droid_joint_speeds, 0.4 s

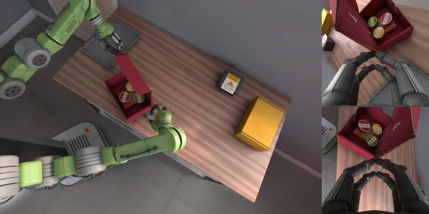R joints 18 19 68 27 99 -143 21, 612 -199 173, 15 62 -77, 78 41 48, 0, tips 18 -7 146, 18 7 146, -18 8 146, -18 -5 146. L joints 16 11 84 17 91 -134 15, 603 179 173, 18 -61 -77, -80 37 -48, 0, tips 17 6 147, 18 -7 146, -18 -7 147, -18 6 147. Torso joints 661. Base. Camera 470 -377 947, 21 23 -95, 86 -51 7

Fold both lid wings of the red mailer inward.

[0.00, -0.04, 0.04, 0.00, 0.01, -0.01, 0.03, 1.00, 0.000, 0.000, 0.000, 0.000, 0.000, 0.000, 0.000, 0.000, 0.000, 0.000, 0.003, 0.000, 0.00, -0.05, 0.05, 0.01, 0.00, 0.00, 0.02, 1.00, 0.000, 0.000, 0.000, 0.000, 0.000, 0.000, 0.000, 0.000, 0.000, 0.000, 0.000, 0.000, 0.000, 0.000, 0.000, 0.000]
